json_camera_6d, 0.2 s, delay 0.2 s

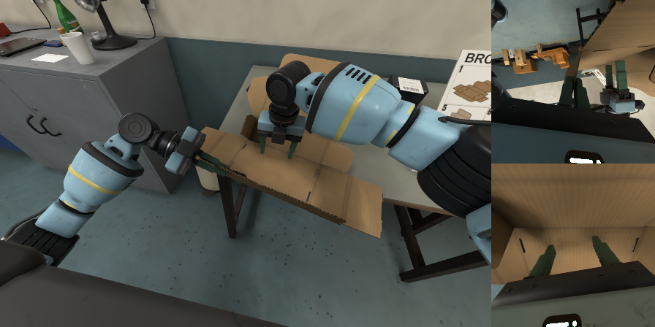R 91 -36 535, 2 61 79, 97 19 -16, 70. L -58 16 459, 88 44 19, 38 -88 28, 5. Base. Head 11 49. Camera 1212, 0 -65 -76
{"right": {"position": [0.091, -0.036, 0.535], "rotation": [0.248, -0.772, 0.585, 0.969, 0.187, -0.163], "gripper": 0.070}, "left": {"position": [-0.058, 0.016, 0.459], "rotation": [-0.294, 0.176, 0.940, 0.384, -0.879, 0.284], "gripper": 0.005}, "base": [0.000, 0.000, 0.000], "head": [0.197, 0.862]}

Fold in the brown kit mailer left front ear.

{"right": {"position": [0.091, -0.035, 0.536], "rotation": [0.248, -0.772, 0.585, 0.969, 0.187, -0.163], "gripper": 0.070}, "left": {"position": [-0.060, 0.022, 0.455], "rotation": [-0.366, 0.220, 0.904, 0.248, -0.913, 0.322], "gripper": 0.000}, "base": [0.000, 0.000, 0.000], "head": [0.197, 0.862]}
